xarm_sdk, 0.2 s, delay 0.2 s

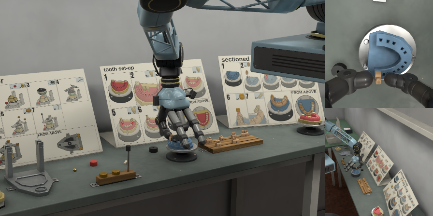R 528 146 63, -6 1 -100, -97 22 6, 16, tips 0 -21 158, 30 123 158, 0 18 160, -30 123 158. Camera -631 1381 600, 68 -69 -25, -71 -70 1
arm.set_servo_cartesian([528.5, 145.7, 63.2, 176.3, -0.5, -102.8])
arm.set_gripper_position(89)
arm.move_thumb(0.0, -21.1, 157.8)
arm.move_index(30.3, 122.7, 158.1)
arm.move_middle(0.0, 18.2, 159.8)
arm.move_ring(-30.3, 122.7, 158.1)

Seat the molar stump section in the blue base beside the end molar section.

arm.set_servo_cartesian([527.0, 133.5, 99.8, 176.3, -0.5, -102.8])
arm.set_gripper_position(94)
arm.move_thumb(0.0, -22.0, 157.8)
arm.move_index(30.3, 124.6, 156.8)
arm.move_middle(0.0, 19.3, 159.8)
arm.move_ring(-30.3, 124.6, 156.8)
